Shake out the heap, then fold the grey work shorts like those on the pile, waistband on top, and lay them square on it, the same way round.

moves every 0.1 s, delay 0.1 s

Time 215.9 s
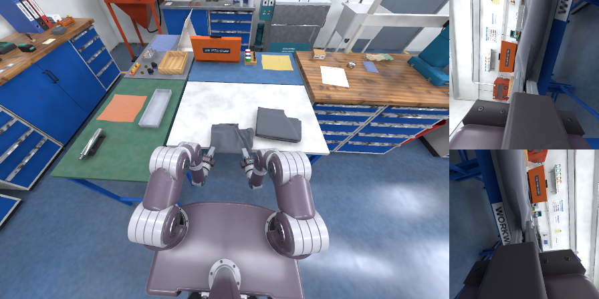C557 R524701382479507598501400507009e537628323 L477701385531507595500600493009e459628330

hold
R500495499 L500495498
R500491499 L500491498
R500488498 L500489498
R500487498 L499486499
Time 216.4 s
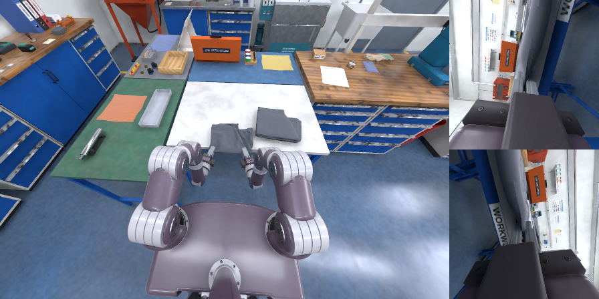C557 R524698382479507598501400507009e537625323 L477698385531507595500600493009e459625331

R500486500500500500500 L499484500500500500500
R500484501499500500500 L500483501499500500500
R500481502498500500500 L500482502498500500500
R500480503498500500500 L500480503
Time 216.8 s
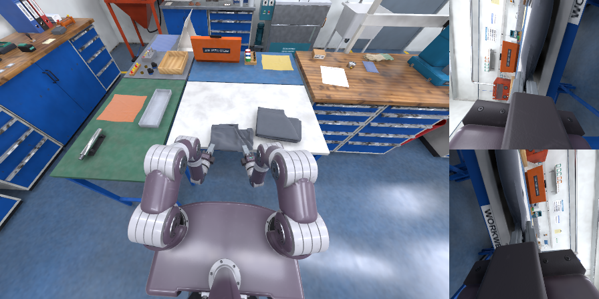C557 R524691383479509597501400509009e537617323 L477691386531509595499600491009e459617331

R500479505 L500479505499500500500
R501477507498500500500 L500478507498500500500
R501476509 L501477508497500500500
R501476509498500500500 L501475509
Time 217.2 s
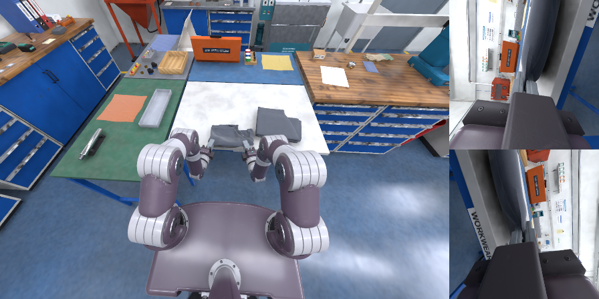C557 R524682386479512597501401512009e537606323 L478682389531512594499599487009e458606331

R501475509498500500500 L500475510498500500500
R501475511498500500500 L500475511498500500500
R501474513497500500500 L501474512498500500500
R501474513497500500500 L501474514498500501500
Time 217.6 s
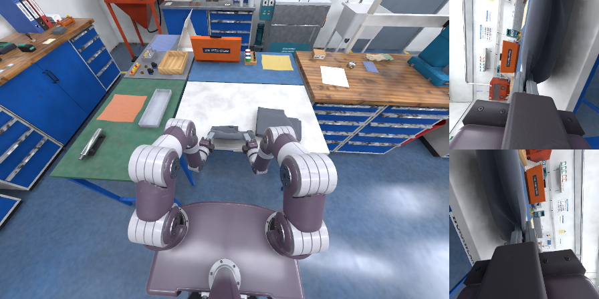C557 R524673390479515597501401516009e538597323 L478673393531515594500599484009e458597331

R501473514498500500500 L500473515497500501500
R501474516498500500500 L500474515
R501475517498500500500 L501475516498500500500
R501475517498501500500 L501475517498500500500
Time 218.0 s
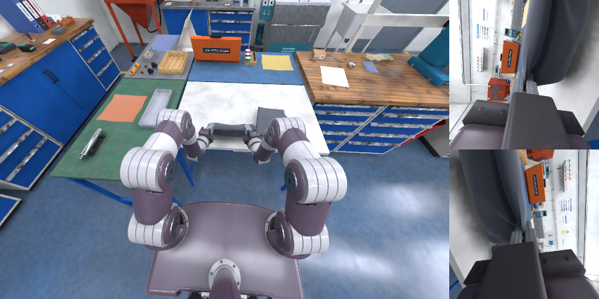C557 R525662398479519596501402519009e539586321 L478662401531519593499598481009e457585329

R501475517498501500500 L500476517498500500500
R501476517498500500500 L500476517498499500500
R501477517498500500500 L501477518498499500500
R502478518 L501477518498500500500
